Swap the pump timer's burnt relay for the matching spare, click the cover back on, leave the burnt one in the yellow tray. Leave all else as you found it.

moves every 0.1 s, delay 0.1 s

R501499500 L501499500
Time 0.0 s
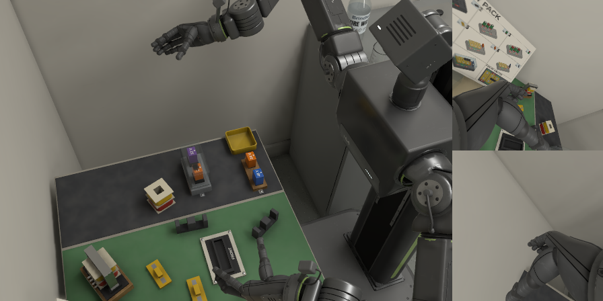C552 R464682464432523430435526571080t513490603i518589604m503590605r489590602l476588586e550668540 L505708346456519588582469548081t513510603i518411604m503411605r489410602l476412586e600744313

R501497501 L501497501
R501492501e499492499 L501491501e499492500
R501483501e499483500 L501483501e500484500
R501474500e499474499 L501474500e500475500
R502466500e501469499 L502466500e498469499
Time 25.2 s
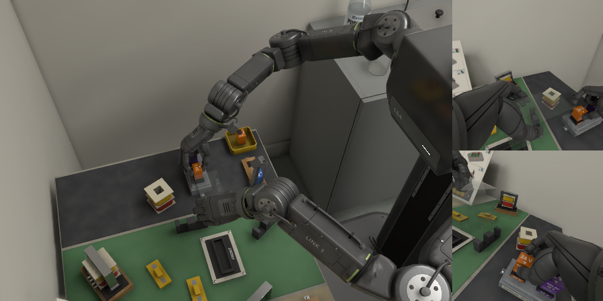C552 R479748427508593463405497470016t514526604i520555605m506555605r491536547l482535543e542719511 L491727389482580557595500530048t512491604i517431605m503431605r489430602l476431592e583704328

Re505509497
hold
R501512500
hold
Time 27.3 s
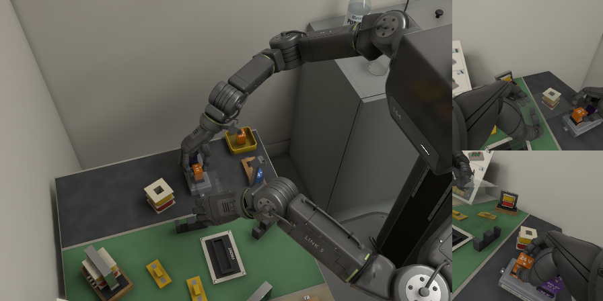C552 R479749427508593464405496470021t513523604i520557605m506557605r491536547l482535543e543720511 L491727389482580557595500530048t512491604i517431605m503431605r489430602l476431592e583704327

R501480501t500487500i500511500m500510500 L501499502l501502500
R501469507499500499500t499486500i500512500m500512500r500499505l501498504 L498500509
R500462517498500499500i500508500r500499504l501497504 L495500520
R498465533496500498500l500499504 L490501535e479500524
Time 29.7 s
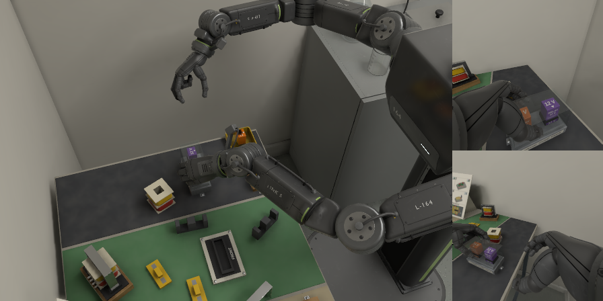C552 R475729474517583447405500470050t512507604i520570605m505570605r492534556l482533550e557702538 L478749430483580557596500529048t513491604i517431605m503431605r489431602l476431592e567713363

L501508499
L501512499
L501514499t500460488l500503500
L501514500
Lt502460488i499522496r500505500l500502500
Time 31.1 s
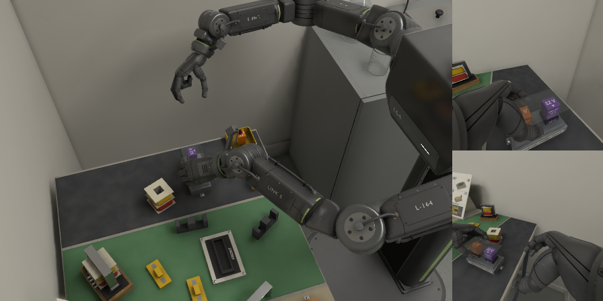C552 R475729474517583447405500470050t512507604i520570605m505570605r492534556l482533550e557702537 L478749430483580557596500528048t514492604i518431605m503431605r489431602l476431592e567713363

hold
L501498499t503469493i500516498m501508499r501504500l501502500
Lt501489500i500506500m500503500r500501500l500501500
L501499499t500501500i500499500m500499500r500499500l500499500
Lt500501500i500499500l500498500
L502499500t500501500i500498500m500498500r500498500
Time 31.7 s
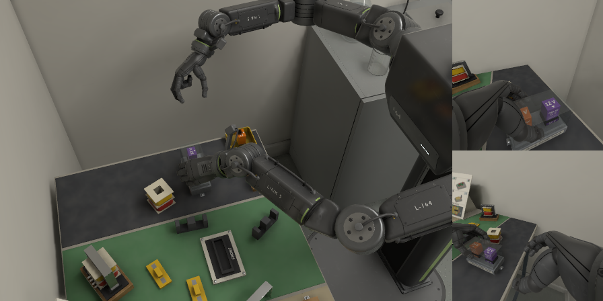C552 R475729474517583447405500470050t512507604i520570605m505570605r492534556l482533550e557702538 L478749430483580557596500529052t513494605i517430605m503430605r489430602l476431592e567713363

L502497499t500501500i500498500m500497500r500497500l500497500
L502490498t500505499i500495500m500494500r500494500l500494500e498493497
L503481495t500508499i500490500m500490500r500490500l501493499
L506468490t500511500i500486500m500486500r500486500l501491497
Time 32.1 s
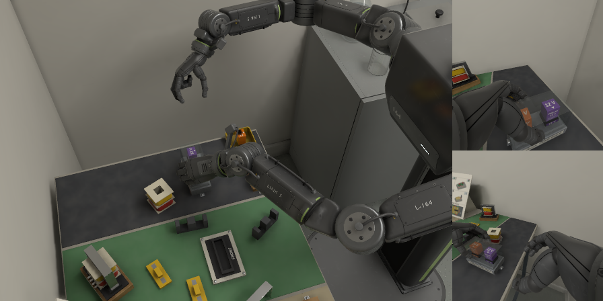C552 R475729474517583447405500470050t512507604i520570605m505570605r492534556l482533550e557702538 L478747430483580557596500529060t513498604i517426605m503425605r489425602l476424592e567713363

L510457485t500509500i500491500l501491496
L518454474t500504500m500496500r501496499
L526457465e511485456
L532465459e517488451
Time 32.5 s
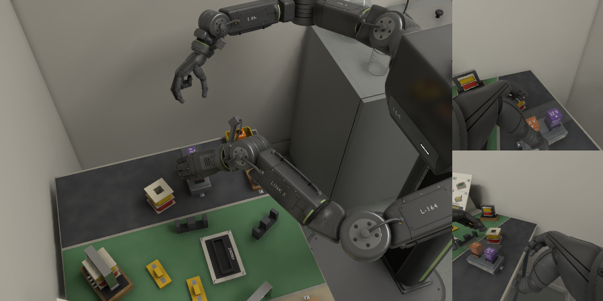C552 R475729474517583447405500470050t512507604i520570605m505570605r492534556l482533550e557702538 L481736425482580557596500529081t513507604i517414605m503413606r489414602l477415587e567708356

L533470457e520489452
L529477464
L523484472
L515491483
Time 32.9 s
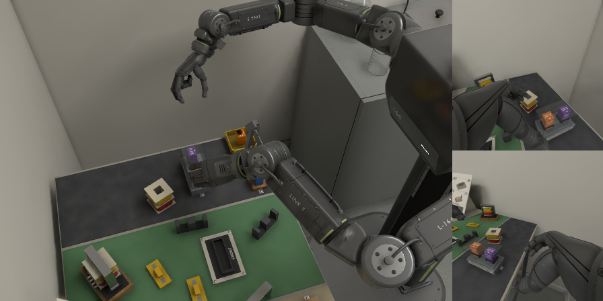C552 R475729474517583447405500470050t512507604i520570605m505570605r492534556l482533550e557702538 L490727412482580557596500529081t513507604i517414605m503414606r490414602l477415587e572705342

L508495491
hold
hold
hold
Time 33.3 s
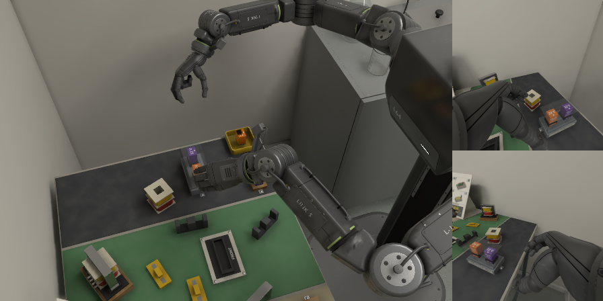C552 R475729474517583447405500470050t512507604i520570605m505570605r492534556l482533550e557702538 L492725410483580557596500529081t513507604i517414605m503414606r490414602l477415587e575704337

hold
hold
hold
hold
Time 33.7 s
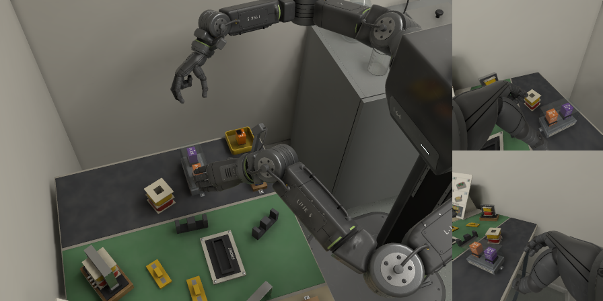C552 R475729474517583447405500470050t512507604i520570605m505570605r492534556l482533550e557702538 L492725409483580557596500529081t513507604i517414605m503414606r490414602l477415587e575704337

hold
hold
hold
hold
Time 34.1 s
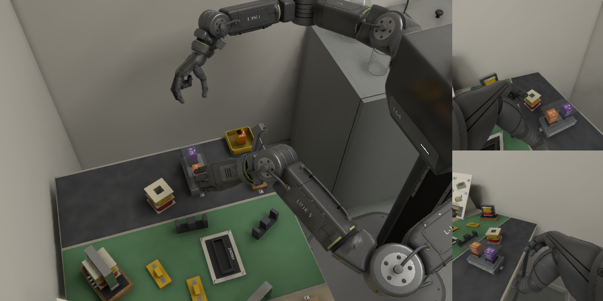C552 R475729474517583447405500470050t512507604i520570605m505570605r492534556l482533550e557702538 L492725409483580557596500529081t513507604i517414605m503414606r490414602l477415587e575704337

done
